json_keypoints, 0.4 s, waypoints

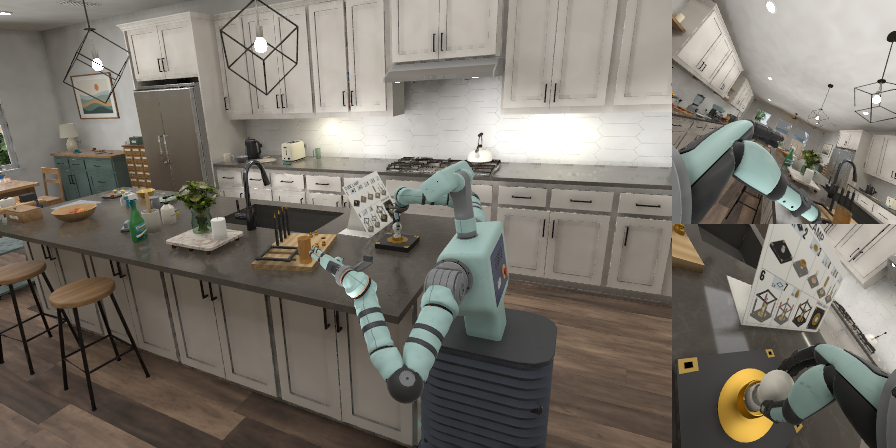R 497 -525 100, 0 2 -100, 51 -86 -1, 39, tips 15 16 104, 21 67 105, 6 67 105. L 442 247 261, 53 -84 -6, -78 -47 -42, 81, tips 13 10 103, 18 -89 104, 3 -89 105. Base. Camera -222 1365 786, 47 -83 -31, -88 -47 -6
{"right": {"points": [496.6, -527.3, 219.8, 482.3, -499.8, 100.2, 512.1, -550.2, 99.4], "thumb": [15.0, 15.7, 104.1], "index": [20.5, 66.8, 105.4], "middle": [5.9, 66.8, 105.3]}, "left": {"points": [377.7, 347.7, 267.7, 402.5, 223.1, 239.7, 481.1, 270.0, 281.5], "thumb": [12.7, 10.3, 103.3], "index": [17.8, -89.0, 104.3], "middle": [3.4, -89.5, 105.3]}, "base": [0.0, 0.0, 0.000]}

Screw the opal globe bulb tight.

{"right": {"points": [496.3, -526.4, 220.2, 496.1, -497.2, 100.3, 497.8, -555.3, 100.2], "thumb": [14.3, 15.4, 104.1], "index": [20.4, 67.8, 105.4], "middle": [5.9, 67.7, 105.2]}, "left": {"points": [377.2, 347.4, 268.1, 402.1, 222.8, 240.0, 480.6, 269.6, 282.0]}, "base": [-0.1, -0.1, 0.000]}
